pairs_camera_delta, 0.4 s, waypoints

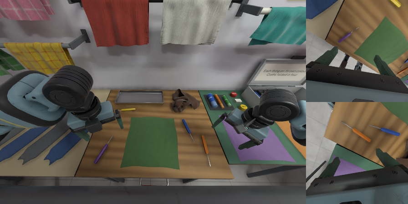R 320 143 444, -12 65 75, -66 -62 43, 110. L -176 106 379, 0 67 74, 92 -29 26, 110. Base. Head 0 48. Camera 1310, 0 -67 -74

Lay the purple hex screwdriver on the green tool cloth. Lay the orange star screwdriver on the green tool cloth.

R: position x=-36 y=+9 z=+10 rotation rx=+1.0 ry=-14.9 rz=-22.8 | L: position x=+0 y=+0 z=+0 | base forward=+0 left=+0 turn_left=+0.0
